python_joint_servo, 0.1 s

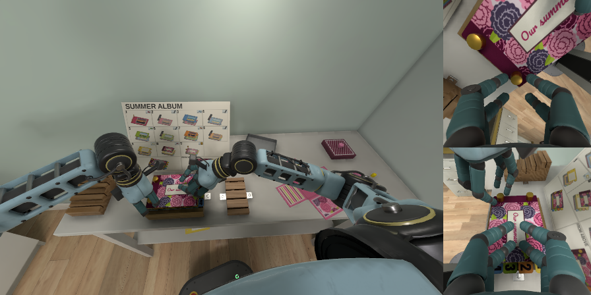R joints 25 45 -46 129 61 -56 77, 398 -7 100, 25 73 -64, 95 -32 0, 8, tips 18 -12 131, 19 12 131, -19 11 131, -19 -10 131. L joints 72 40 -80 117 -102 100 -76, 386 125 90, -5 8 -100, -87 -50 0, 27, tips 18 22 131, 19 -22 131, -19 -21 131, -19 22 131. Torso joints 669. Base. Head -20 49. Camera 125 -27 566, 62 -23 -75, -34 -94 0
right.servo_j([0.434, 0.787, -0.802, 2.244, 1.061, -0.975, 1.352])
right.gripper.move(0.008)
right.move_thumb(0.018, -0.012, 0.131)
right.move_index(0.019, 0.012, 0.131)
right.move_middle(-0.019, 0.011, 0.131)
right.move_ring(-0.019, -0.010, 0.131)
left.servo_j([1.257, 0.705, -1.393, 2.035, -1.772, 1.742, -1.320])
left.gripper.move(0.027)
left.move_thumb(0.018, 0.022, 0.131)
left.move_index(0.019, -0.022, 0.131)
left.move_middle(-0.019, -0.021, 0.131)
left.move_ring(-0.019, 0.022, 0.131)
torso.move(0.669)
base.move(0.000, 0.000, 0.000)
head.move(-0.350, 0.850)

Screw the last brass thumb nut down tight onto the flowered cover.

right.servo_j([0.432, 0.782, -0.808, 2.234, 1.057, -0.972, 1.347])
right.gripper.move(0.007)
right.move_middle(-0.019, 0.016, 0.133)
right.move_ring(-0.019, -0.016, 0.133)
left.servo_j([1.234, 0.706, -1.364, 2.029, -1.735, 1.731, -0.736])
left.move_index(0.019, -0.021, 0.132)
torso.move(0.667)
